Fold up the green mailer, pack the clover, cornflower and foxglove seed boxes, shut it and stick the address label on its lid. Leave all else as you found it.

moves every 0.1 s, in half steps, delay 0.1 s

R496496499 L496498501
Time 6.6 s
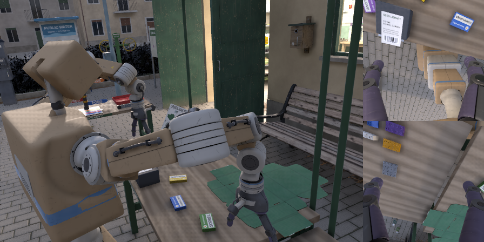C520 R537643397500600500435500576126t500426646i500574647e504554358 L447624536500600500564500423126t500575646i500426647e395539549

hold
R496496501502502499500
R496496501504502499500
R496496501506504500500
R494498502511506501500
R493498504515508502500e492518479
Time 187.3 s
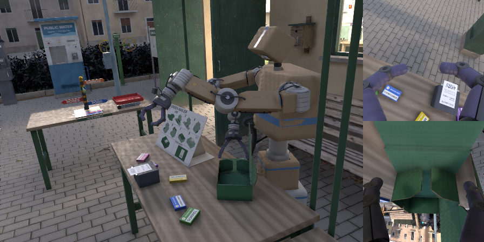C520 R559680586488581442598500479126t500425646i500574646e545602673 L456603526438564454431483570045t500531630i500469631e543584523

L482496557498526507500e500490508
L478496572498532507500e502484514
L478500587496540507500e502484514
L481504598493548506500e502484514
L488514607492554502500e504486514
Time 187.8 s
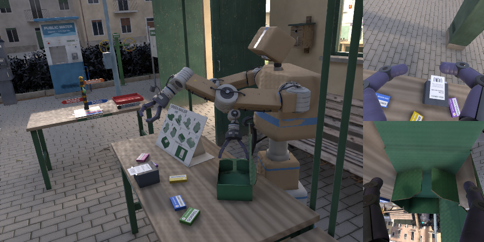C520 R559680586488581443598500479126t500425646i500574646e545602673 L450602539427559467447482583045t500531630i500469631e543581526

L496526609489558499500e506486513
L506538606488560495500e504484515
L519552599485562490500e504484515
L530560581483562484500e503484512
L543572561481560476500e504484514
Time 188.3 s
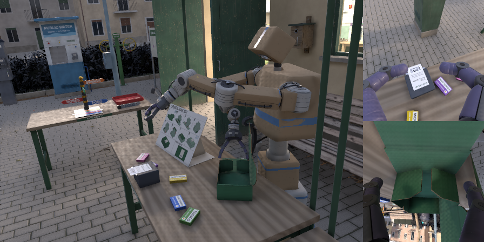C520 R559680586488581442598500479126t500425646i500574646e545602673 L448611570420559503499493600045t500531630i500469631e544577529

L551578536479556470500e506486513
L557576511479548468500e505486511
L562572491480542466500e504486514
L561562473480534464500e506488513
L562552460482530464500e504492515
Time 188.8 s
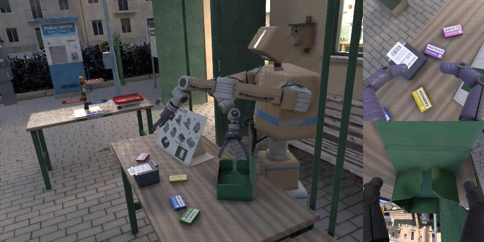C520 R559680586488581442598500479126t500425646i500574646e545602673 L459630579441577522541505591045t500531630i500469631e545572531

L558540453483522467500e503494512
L553528452486516471500e503494510
L546518454489512474500e503496512
L537510461490508478500e501500512
L528506472494504485500e503498512
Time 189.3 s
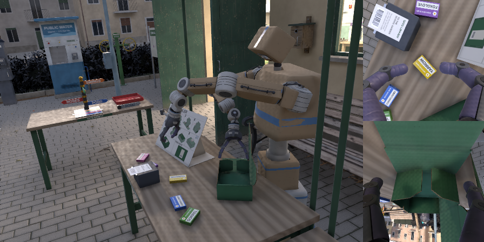C520 R559680586488581442598500479126t500425646i500574646e545602673 L474643568472594519562502579045t500531630i500469631e546569531

L519502485495502491500
hold
hold
L506498498
hold
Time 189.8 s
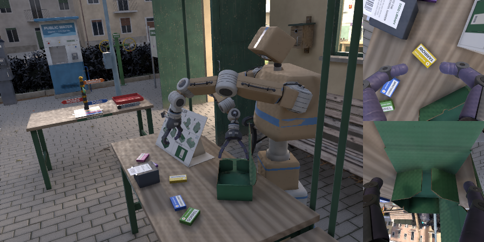C520 R559680586488581442598500479126t500425646i500574646e545602673 L478644564480597516563500577045t500531630i500469631e546568532

hold
R500498500 B500500501
R501498502500502500500 B499500502
R499498502 B499499504
R499496504500502500500 B499499507
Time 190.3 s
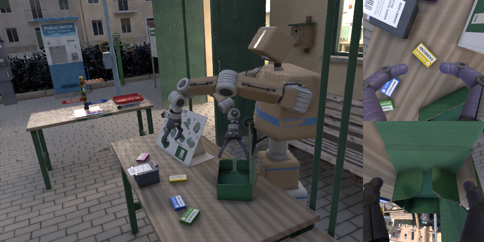C520 R559680586488581442598500479126t500425646i500574646e545602673 L478644564480597516563500578045t500531630i500469631e546568532

R497496505500504500500 B499499509
R497498505500504500500 B498499510
R498498507500504500500 B497498511
R496498509500506500500 B497498513
R496498509500506500500 B497498515
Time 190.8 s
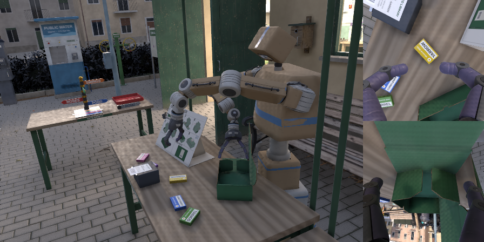C520 R559680586488581442598500479126t500425646i500574646e544602673 L480644559479597515560500580045t500531630i500469631e549568530

R494498510500506500500 B497498517
R494498510500508500500 B496498518
R493498512500508500500 B496497519
R493498512500508500500 B496497520
R492498515500508500500 B496497522
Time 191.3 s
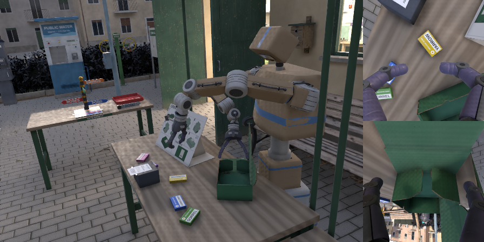C520 R558680586488581442598500479126t500425646i500574646e541603672 L485644551478597514555500584045t500531630i500469631e555568527

R492498515501510502500 B496497522
R491498513501510502500 B495497523
R492498515500510500500 B495497524
R492496515500510500500 B495497524
R492496515500510500500 B495496525
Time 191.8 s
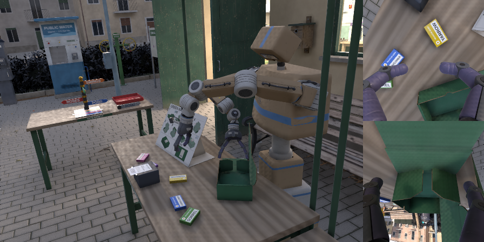C520 R558680586488581442598500479126t500425646i500574646e537603670 L491644542477597512548500588045t500531630i500469631e563568523

R490498515500510500500 B495496525
R490498515500510500500 B495497525
R492498515500510500500 B495497525
R492498515500510500500 B495497525
R492498515501510502500 B496496525
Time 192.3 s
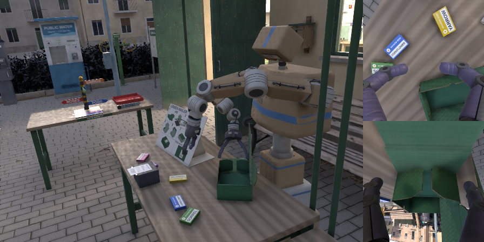C520 R558680586488581442598500479126t500425646i500574646e533603668 L498644532476597510539500592045t500531630i500469631e572568520

R492498515501510502500 B496496525
R492498515500508500500e499492511 B495497523
R492498515500508500500e499492511 B495497523
R493496512500508500500e499494511 B496497522
R491496513500508500500e501496512 B496497521
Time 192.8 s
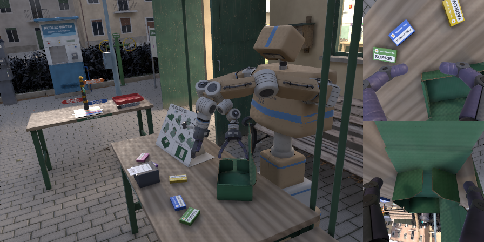C520 R558680586488581442598500480126t500425646i500574646e529602664 L507644523475597508531500595045t500531630i500469631e581568518

R491498513500508500500e501498512 B496498520
R493498512500508500500e501498510 B496497519
R496498509500508500500e500502508 B496497518
R494496510500506500500e500498508 B497498516
R496496509501506502500e498500507 B497498515
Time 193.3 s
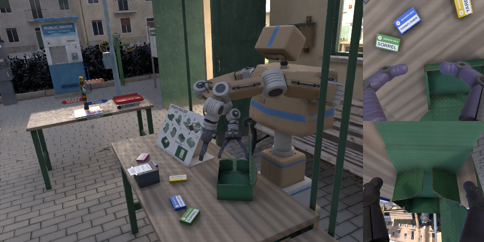C520 R558680586488581442598500479126t500425646i500574646e526602661 L513644517475597506525500597045t500531630i500469631e589568516

R495498505501506502500 B497498513
R498498507500504500500 B498499511
R498498507500504500500 B498499510
R499498504 B498499508
R501498502500502500500 B499499506
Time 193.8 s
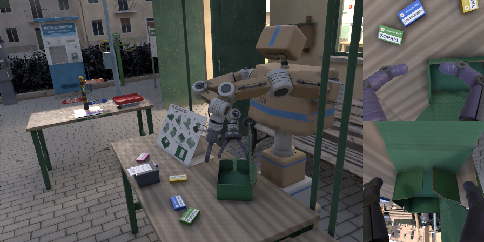C520 R558680585488581442598500480126t500425646i500574646e524602659 L518644512475597505520500598045t500531630i500469631e593568516

R501496502500502500500 B500499504
B500499503
hold
R502498501
hold
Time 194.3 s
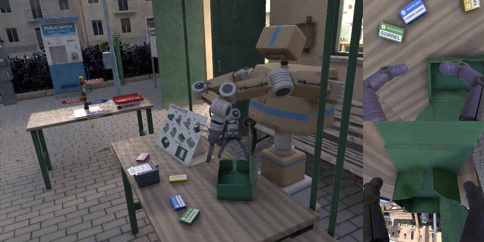C520 R558680585488581442598500480126t500425646i500574646e523602659 L519644512475597505519500598045t500531630i500469631e595568516

hold
hold
R503498497502500499500t500509500i500490500 L536522509493498489500t500503504i500493508
R505498496506498498500t500512500i500487500 L565548518486498479500t500506507
R505498496506498500500i500488500 L578562520485498475500
R503498495506498500500t500508500i500489500 L578564518487498476500i500498502
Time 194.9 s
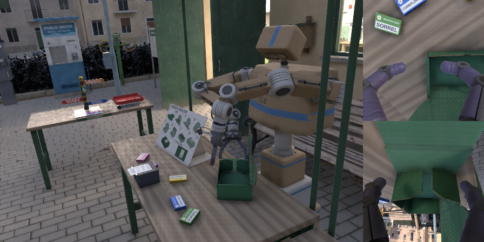C520 R558681585489582443598500480116t500433647i500566647e523601657 L525649513482598500518503598054t500534634i500464637e595567516

R503500495506498498500t500506500i500495500 L572568514489498484500
R503498495508500498500t500506500i500495500 L565576511493498489500
R507498494508500500500t500506500i500496500 L545584506
R504500493506500500500t500500501i500489501 L526592503t500501500
R504502491506498498500t500499500i500498500 L513598503t500501501
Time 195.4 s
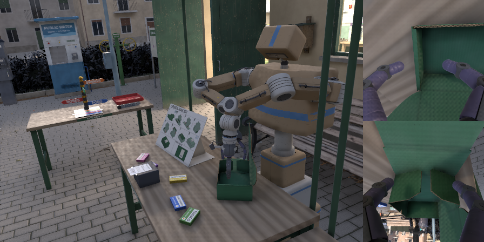C520 R559681584490585448598500481095t500444647i500555647e524597650 L542669517495600492517509598059t500537637i500462638e595573512

R503502489t500501499 L505596503t500501501
R503502489t500507500i500492500 L502578501
R503504489502500501500t500514500i500479499 L504558499
R505504488t500500499i500502500 L502540501
R503504489t500496499 L504528499
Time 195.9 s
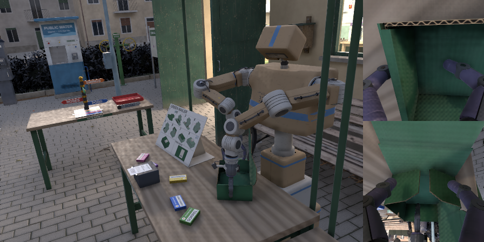C520 R559682581491587451598500482077t500450647i500544647e524597645 L543691517495600492518509598060t500538638i500462638e592589514

L502514499
hold
Lt500502502
Lt500502503
hold
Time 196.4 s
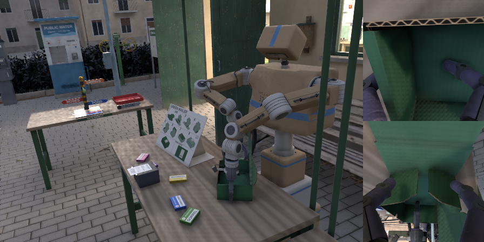C520 R559683580491587451598500482089t500447646i500552647e525597644 L543694517495600494518507598059t500537636i500462638e592592515

Lt500503504
R500496485
R496496462
R491498444
R489498439 Lt500504503
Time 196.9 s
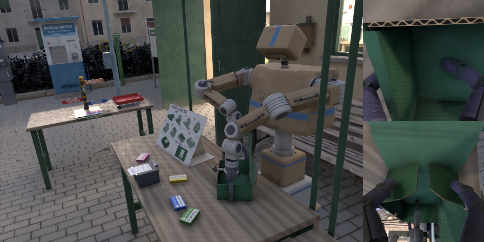C520 R559683577491587451598500482089t500447646i500552647e526597641 L543694517495600494518507598059t500537637i500462638e592592515

R491496442
R491496442 Lt500504503
R491496444e514498467
R494496446i500502499e514496467
R495496460e510498476 Lt500503503
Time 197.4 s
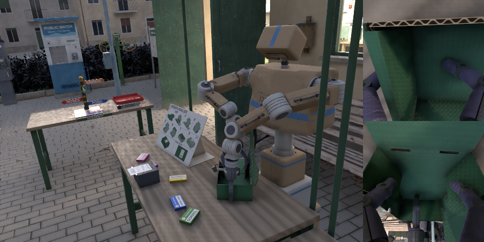C520 R555683560491587451598500482087t500447646i500551647e529597632 L543694517495600494518507598059t500538637i500462638e592592515

R499496482t500498500e504500491
R505496511e496500507
R509494541i500502500e485496527
R512492561e481492536
R512490567i500503500
